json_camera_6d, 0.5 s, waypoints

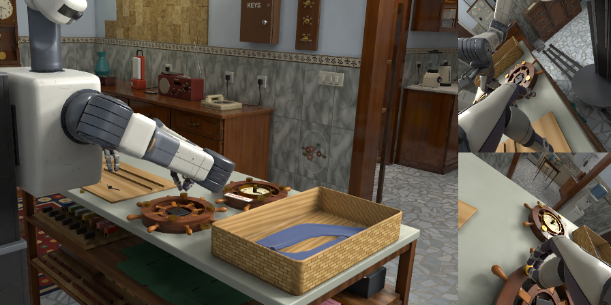R -154 113 1649, -3 97 25, 86 -10 49, 1, tips 15 40 123, 24 56 125, 6 56 124, -10 42 59, -22 41 53. L -420 38 1672, -3 97 25, -70 -20 69, 96, tips 15 12 123, 24 -101 126, 6 -106 126, -10 -40 66, -22 -39 60. Base. Camera 599, 3 -97 -25
{"right": {"position": [-0.154, 0.113, 1.649], "rotation": [-0.504, -0.230, 0.833, 0.863, -0.101, 0.494], "gripper": 0.001, "thumb": [0.015, 0.040, 0.123], "index": [0.024, 0.056, 0.125], "middle": [0.006, 0.056, 0.124], "ring": [-0.010, 0.042, 0.059], "little": [-0.022, 0.041, 0.053]}, "left": {"position": [-0.420, 0.038, 1.672], "rotation": [-0.714, 0.149, -0.684, -0.699, -0.200, 0.686], "gripper": 0.096, "thumb": [0.015, 0.012, 0.123], "index": [0.024, -0.101, 0.126], "middle": [0.006, -0.106, 0.126], "ring": [-0.010, -0.040, 0.066], "little": [-0.022, -0.039, 0.060]}, "base": [0.000, 0.000, 0.000]}

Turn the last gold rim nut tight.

{"right": {"position": [-0.153, 0.112, 1.648], "rotation": [-0.821, -0.166, 0.546, 0.570, -0.190, 0.800], "gripper": 0.007, "thumb": [0.015, 0.036, 0.124], "index": [0.024, 0.058, 0.125], "middle": [0.007, 0.058, 0.125], "ring": [-0.009, 0.040, 0.066], "little": [-0.021, 0.039, 0.060]}, "left": {"position": [-0.420, 0.039, 1.672], "rotation": [-0.714, 0.149, -0.684, -0.699, -0.201, 0.686], "gripper": 0.096, "thumb": [0.015, 0.012, 0.123], "index": [0.024, -0.105, 0.124], "middle": [0.006, -0.106, 0.126], "ring": [-0.010, -0.040, 0.066], "little": [-0.021, -0.039, 0.060]}, "base": [0.000, 0.000, 0.000]}
